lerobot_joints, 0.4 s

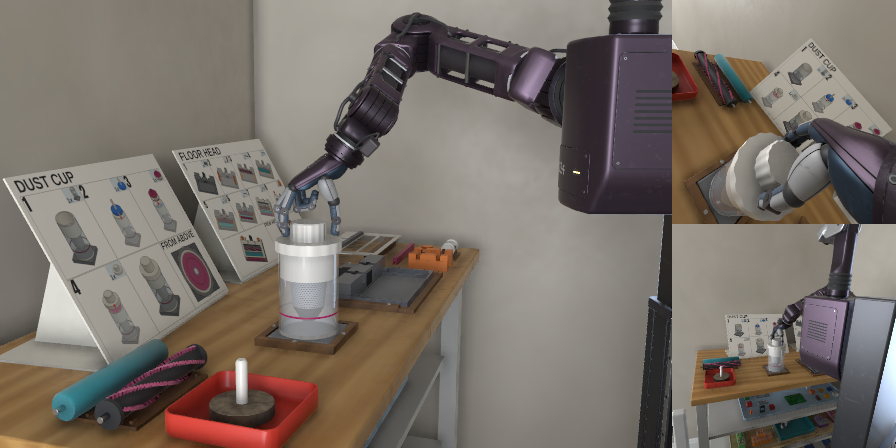R joints 117 44 -130 127 52 -60 96, 475 -137 175, -1 0 -100, 100 -2 -1, 62, tips 13 2 105, 20 76 106, 5 77 105, -9 34 55, -18 33 49. Torso joints 732. Base. Camera 451 968 381, -1 -98 -18, -100 1 0
{"j1.pos": 116.6, "j2.pos": 44.3, "j3.pos": -129.8, "j4.pos": 126.5, "j5.pos": 52.3, "j6.pos": -60.3, "j7.pos": 96.2, "grip.pos": 77, "thumb_x.pos": 12.6, "thumb_y.pos": 2.1, "thumb_z.pos": 104.7, "index_x.pos": 20.2, "index_y.pos": 76.2, "index_z.pos": 105.7, "middle_x.pos": 5.4, "middle_y.pos": 76.5, "middle_z.pos": 105.0, "ring_x.pos": -8.6, "ring_y.pos": 34.0, "ring_z.pos": 54.8, "little_x.pos": -18.1, "little_y.pos": 33.0, "little_z.pos": 49.1, "t1.pos": 732.2, "forward.pos": 0.0, "left.pos": 0.0, "turn_left.pos": 0.0}

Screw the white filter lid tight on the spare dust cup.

{"j1.pos": 116.7, "j2.pos": 53.2, "j3.pos": -131.0, "j4.pos": 118.0, "j5.pos": 76.7, "j6.pos": -32.1, "j7.pos": 29.6, "grip.pos": 76, "thumb_x.pos": 12.4, "thumb_y.pos": 2.3, "thumb_z.pos": 104.7, "index_x.pos": 20.2, "index_y.pos": 75.9, "index_z.pos": 105.7, "middle_x.pos": 5.3, "middle_y.pos": 76.5, "middle_z.pos": 105.0, "ring_x.pos": -8.7, "ring_y.pos": 33.7, "ring_z.pos": 55.4, "little_x.pos": -18.2, "little_y.pos": 33.4, "little_z.pos": 49.3, "t1.pos": 731.9, "forward.pos": -0.1, "left.pos": 0.0, "turn_left.pos": 0.0}
